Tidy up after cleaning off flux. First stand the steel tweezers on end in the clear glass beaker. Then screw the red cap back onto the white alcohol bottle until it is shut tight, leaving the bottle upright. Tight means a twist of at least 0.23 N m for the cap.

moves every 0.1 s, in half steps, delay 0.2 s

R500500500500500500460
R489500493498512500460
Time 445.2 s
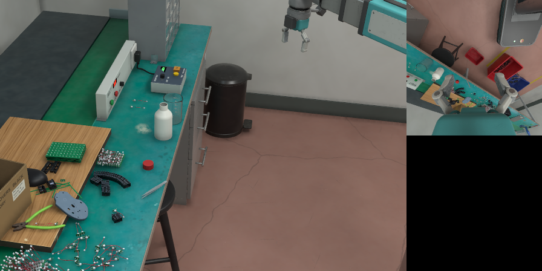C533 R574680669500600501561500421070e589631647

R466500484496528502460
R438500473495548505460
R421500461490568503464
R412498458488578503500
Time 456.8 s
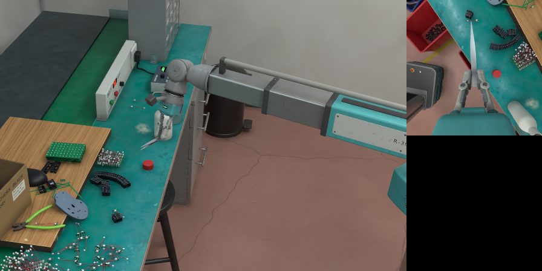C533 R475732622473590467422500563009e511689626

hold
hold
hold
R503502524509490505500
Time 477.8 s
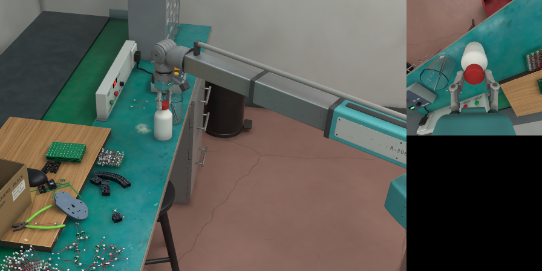C533 R474747691500600500441500419035e494698675

hold
hold
hold
hold
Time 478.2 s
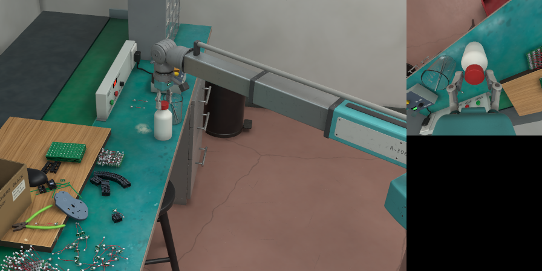C533 R474747691500600500439500420044e494698675

R500500500500492500500
R500500500500462500500
R500500500500430500500
R500500500500414500500
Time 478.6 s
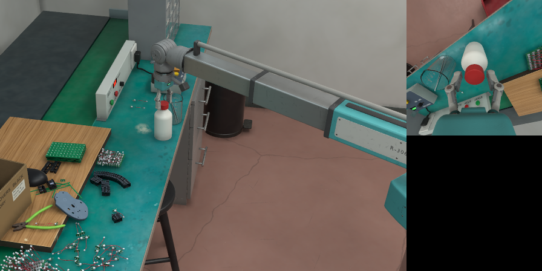C533 R474747691500600500441500419045e494698675

R500500500500412500500
R500500500500410500500
R500500500498410500500
R500500500498412500500
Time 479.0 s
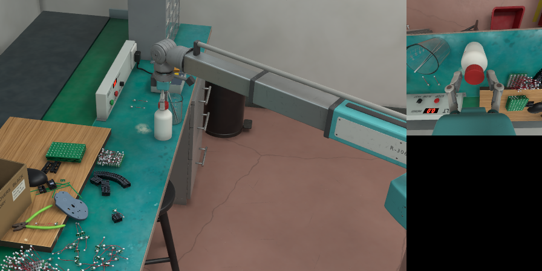C533 R474747691500600500496500400045e494698675

R500500500500414502500
R500500500500428502500
R500500500500448500500
R500500500500466500500
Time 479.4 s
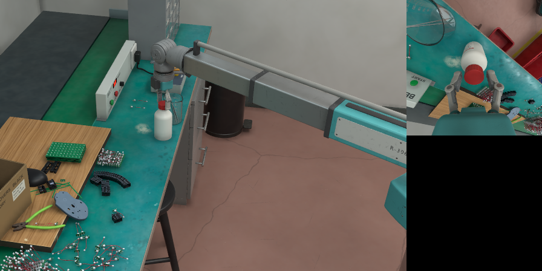C533 R474747691500600500559500420045e494698675

R500500500500482500500
hold
R500500500500498500460
R500500500500500500460
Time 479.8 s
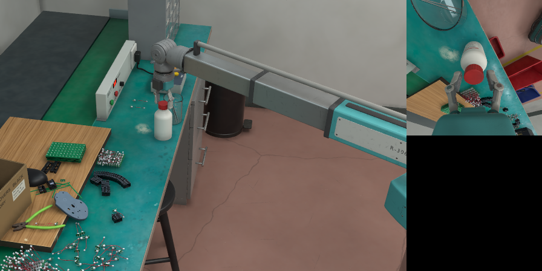C533 R474747691500600500579500439045e494698675

R500500500500500500460
R500500500500500500460
hold
hold
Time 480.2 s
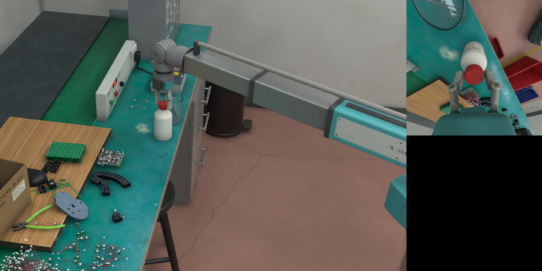C533 R474747691500600500580500440036e494698675

hold
hold
R500502500
R500504500
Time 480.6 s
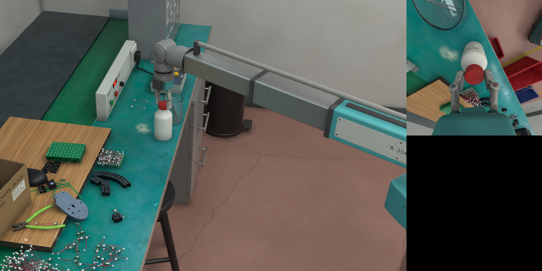C533 R474747691500600500580500440035e494698675

R500506500
hold
hold
hold
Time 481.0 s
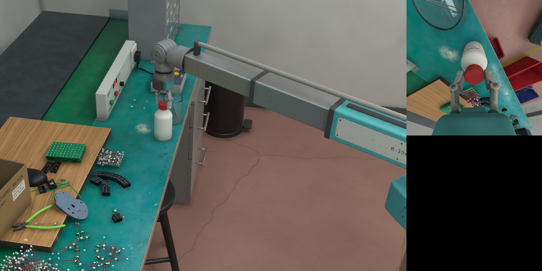C533 R474747691500600500580500440035e494699676

R502504500500522498500
R502504500500546498500
R502502500500568498500
R502502498500588498500
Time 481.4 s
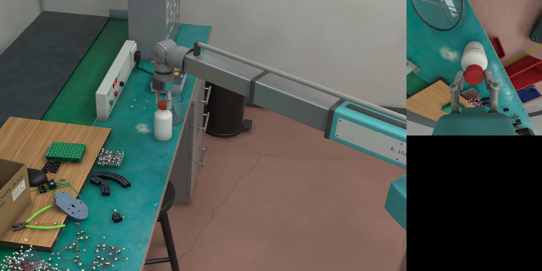C533 R474748691499600500576501435035e494699676

R502502498500596498500
R502502498498598498500
R502502498498598498500
R502502498498598498500
